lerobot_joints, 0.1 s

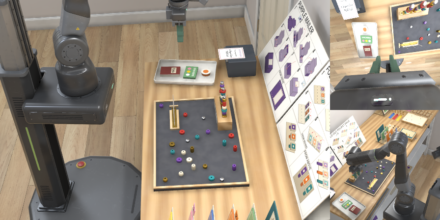R joints -20 18 99 0 63 17, 443 68 258, 0 0 -100, 4 -100 0, 25. Torso joints 488. Camera 597 -1517 1244, -11 76 -64, 99 9 -6
{"j1.pos": -19.5, "j2.pos": 18.3, "j3.pos": 99.2, "j4.pos": 0.3, "j5.pos": 62.6, "j6.pos": 17.1, "grip.pos": 23, "t1.pos": 487.8}

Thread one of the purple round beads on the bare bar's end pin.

{"j1.pos": -15.3, "j2.pos": 16.7, "j3.pos": 105.7, "j4.pos": 0.3, "j5.pos": 57.7, "j6.pos": 11.9, "grip.pos": 23, "t1.pos": 487.8}
